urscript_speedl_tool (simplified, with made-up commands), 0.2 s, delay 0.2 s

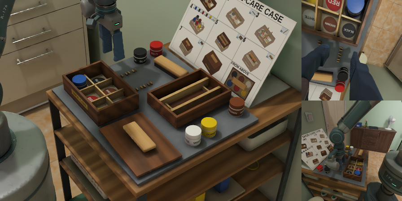R -134 925 1376, 0 100 0, -59 0 81, 56. Base. Camera 1035, 0 64 77, 100 0 0

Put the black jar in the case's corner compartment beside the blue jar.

speedl(in_tool([-0.171, -0.023, 0.043, -0.01, 0.00, -0.88]), a=5)
rq_move(97)
set_base([0.000, 0.000, 0.00])
